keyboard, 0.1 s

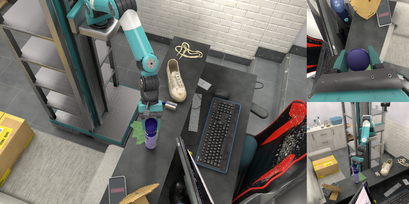R 3 1062 573, 5 80 -60, -100 0 -8, 51. Camera 1277, 1 84 55, 100 -1 0

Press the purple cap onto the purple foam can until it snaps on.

> f2 x10
